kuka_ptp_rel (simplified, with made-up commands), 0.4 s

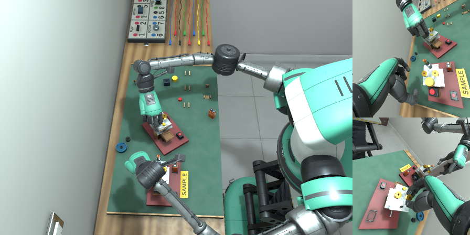R joints 101 31 -80 54 122 -95 -82, 585 -161 146, 1 0 -100, -32 95 -1, 13, tips 15 31 125, 24 60 126, 6 59 125, -10 40 66, -21 39 59. L joints 88 29 -54 77 84 -81 -18, 605 76 183, 0 0 -100, -50 87 0, 38, tips 15 -10 114, 15 -83 115, 6 -43 74, -10 -41 66, -22 -39 60. Torso joints 217. Base. Camera 488 522 1157, 2 -57 -82, -100 -2 0

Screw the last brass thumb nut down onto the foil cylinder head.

R: PTP_REL {A1 1.14, A2 13.60, A3 -3.08, A4 22.36, A5 -5.67, A6 22.45, A7 34.19}
R: GRIP(0.0)
R: SET_thumb({thumb_x 1.0, thumb_y 7.2, thumb_z -4.1})
R: SET_index({index_x -1.2, index_y -4.9, index_z -2.0})
R: SET_middle({middle_x 0.0, middle_y -4.5, middle_z -2.1})
R: SET_ring({ring_x 0.1, ring_y 0.1, ring_z -2.2})
R: SET_little({little_x 0.7, little_y 0.6, little_z -2.8})
L: PTP_REL {A1 -0.02, A2 0.11, A3 0.06, A4 0.06, A5 0.06, A6 -0.02, A7 -0.04}
L: GRIP(37.9)
